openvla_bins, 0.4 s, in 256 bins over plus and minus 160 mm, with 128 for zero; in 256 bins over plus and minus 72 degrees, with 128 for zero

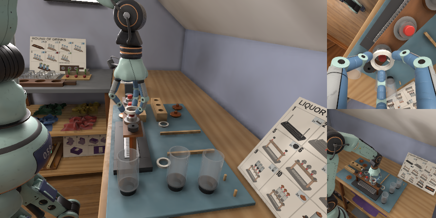R -98 -7 597, -6 91 41, 93 -10 36, 42, tips 0 -28 147, 27 15 147, -25 14 147. Base. Camera 449, 7 -91 -41

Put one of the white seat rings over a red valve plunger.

128 134 130 128 128 128 50 128 128 128 128 128 128 128 128 128 128 128 128
